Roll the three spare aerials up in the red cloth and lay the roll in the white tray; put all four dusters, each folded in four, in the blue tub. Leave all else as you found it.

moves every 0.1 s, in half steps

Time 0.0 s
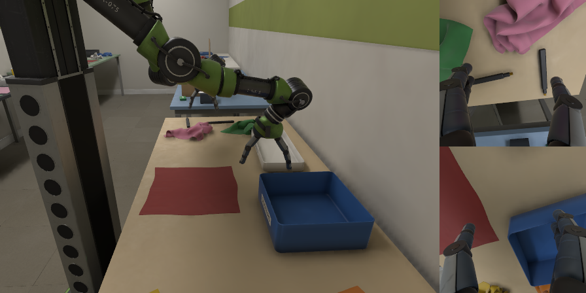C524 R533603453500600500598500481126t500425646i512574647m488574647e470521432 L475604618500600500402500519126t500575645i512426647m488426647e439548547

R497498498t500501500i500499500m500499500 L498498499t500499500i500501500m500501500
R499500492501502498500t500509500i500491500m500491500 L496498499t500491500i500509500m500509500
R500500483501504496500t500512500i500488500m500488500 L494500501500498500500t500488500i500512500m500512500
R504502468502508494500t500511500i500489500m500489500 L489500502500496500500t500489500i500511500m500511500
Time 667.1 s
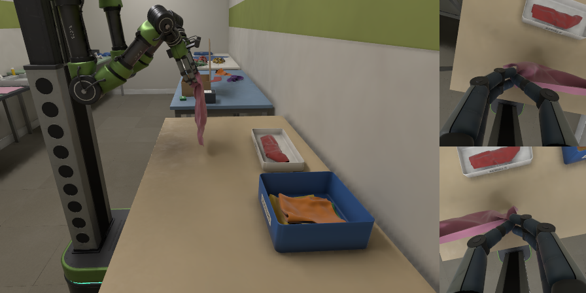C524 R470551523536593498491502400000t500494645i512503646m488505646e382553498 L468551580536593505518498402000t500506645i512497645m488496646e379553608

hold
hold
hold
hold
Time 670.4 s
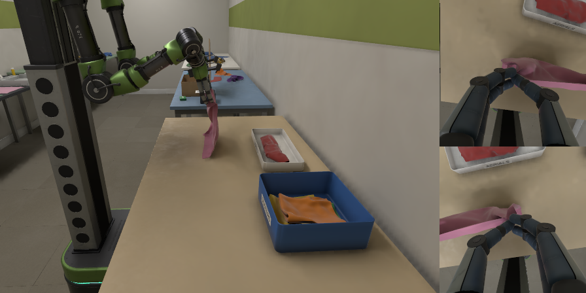C524 R487571525525597501494503400000t500494645i512503646m488505646e393552499 L485571582524597501515497401000t500506644i512497645m488496646e389552607

R567544508498496509500 L567544508501502508500
R561550506500496507500 L562550507500502507500
R559554505500498507500 L558554506500504507500
R556556505500498507500 L555556504500504507500
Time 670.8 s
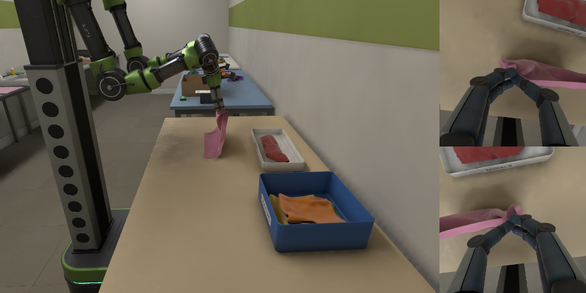C524 R498579526520598501496502400000t500494645i512503646m488505646e404550500 L496579583519598501513498401000t500506644i512497645m488496646e400550607

R555556504500496507500 L555558504501504506500
R555556504 L553556503501504506500
R553554503499496504500 L553554503501504506500
R553548503498498506500 L552548504501504506500
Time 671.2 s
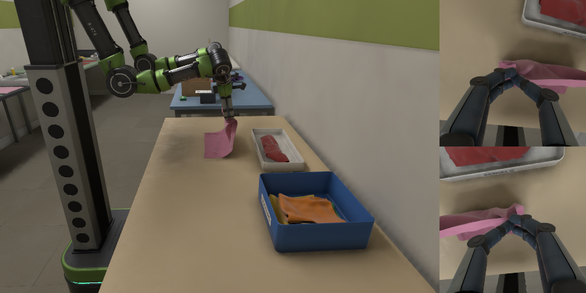C524 R508589527516599501498501400000t500494645i512503646m488505646e413547501 L505589584515599501511499401000t500506644i512497645m488496646e409547606

R553542503498496506500 L554542505501502506500
R553536503500496507500 L554536505500502507500
R553532503 L555530504
R553526503501498506500t500527483 L553526503500502507500
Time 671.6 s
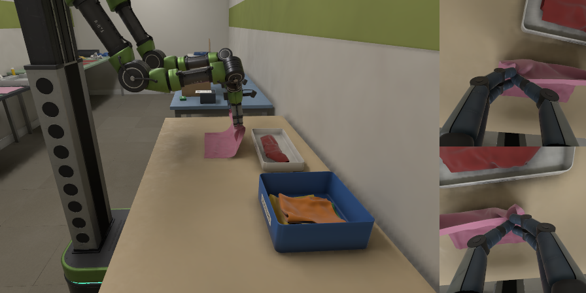C524 R517596527512599500499500400000t500494645i512503646m488505646e424542502 L514596585511599501510499400000t500506644i512497645m488496646e419542606

R550520503501498506500 L552522501
R549516502498498506500 L549516502501502506500
R544512501499498504500 L543512503499502504500
R530508500 L529506502
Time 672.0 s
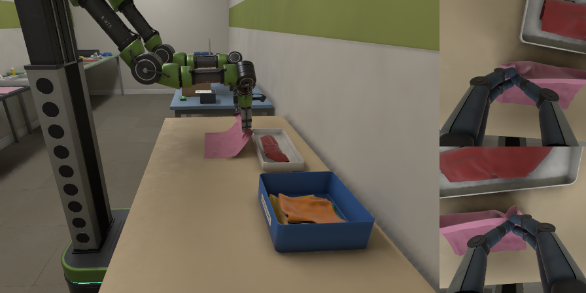C524 R525599527508600500501500400000t500494645i512503646m488505646e435535503 L523599585508600501509500400000t500506644i512497645m488496646e430535606

R514502501 L514502501499502502500
R502498501500500500500
R497496500
hold
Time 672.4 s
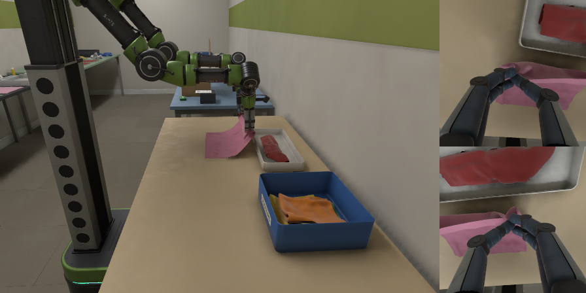C524 R527600527507600500501500400000t500494645i512503646m488505646e437533503 L525600585507600500508499400000t500506644i512497646m488496646e433533606

hold
hold
R489502502499500504500 L489502502500500503500
R478504503500498507500 L480504503501502506500
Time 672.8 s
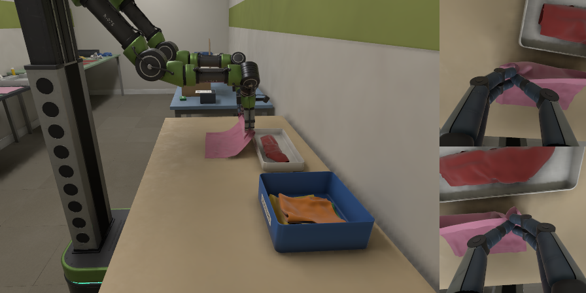C524 R527600527507600500501500400000t500494645i512503646m488505646e437533503 L525600585507600500508499400000t500506644i512497646m488496646e433533606

R466506505500498510500 L472506504500504510500
R461508506500498510500 L466508505500504510500
R458512506499498512500 L464510505500504513500
R454514505499498514500 L461514506499504514500
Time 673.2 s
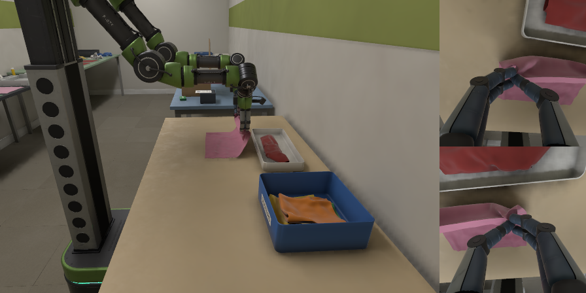C524 R521602528501600500502500400000t500494645i512503646m488505646e435535503 L520602586501600500506500400000t500506644i512497646m488496646e432534606

R455516503499498514500 L459518504499502514500
R454520501501500516500 L455522503498502516500
R453524499500500517500 L452524501500500517500
R451528498500500517500 L451526498500500517500
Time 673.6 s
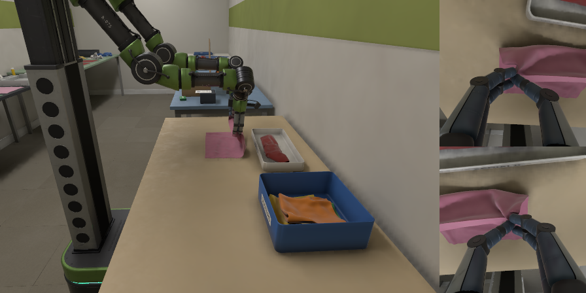C524 R514605529492600500502500400000t500494645i512503646m488505646e433536503 L513605586492600499504500400000t500506644i512497646m488496646e431535607

R450530497498500519500 L450530497500500517500
R450532497498500519500 L448532496500500517500
R450532497500500517500 L448532496500500517500
R448530496500500517500 L448530496500500517500
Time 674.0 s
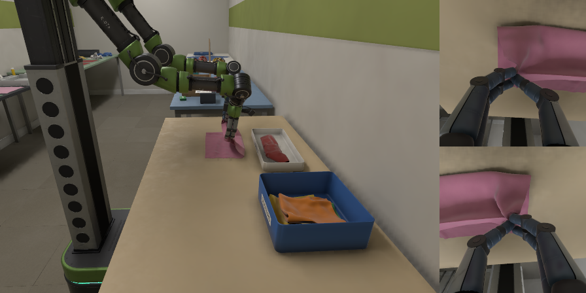C524 R506610528482598499502500400000t500494645i512503646m488505646e432537503 L505610586483598499505500400000t500506644i512497646m488496646e429536607

R445528496499500514500 L445526496499500514500
R441524495499500512500 L442524497500500513500
R440522497500500510500 L440522497500500510500
R441520498500500510500 L441522498500500510500
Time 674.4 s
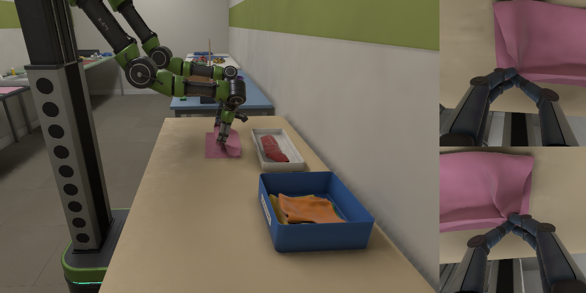C524 R497615528475597499502499400000t500494645i512503646m488505646e427540503 L496615585475597499505500400000t500506644i512497646m488496646e424539607

R447522497 L447520497498500509500
R456522499500500507500 L457522497498500509500
R468524499 L467524498
R478528499 L477526498500500500500
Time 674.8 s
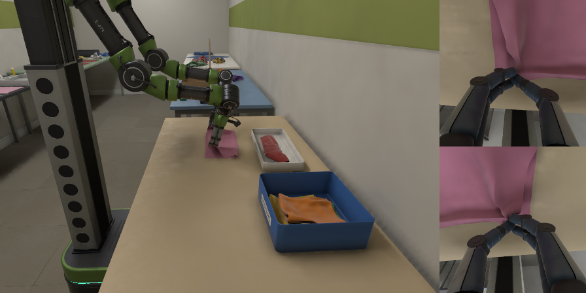C524 R489619527471596499502499400000t500494645i512503646m488505646e422543502 L488619585470596499505500400000t500506644i512497646m488496646e420541607

R486530499500500497500 L486530499501500496500
R490530500500500493500 L490530500500500493500
R493522500 L493522500500500493500
R496512499499500494500 L494512501
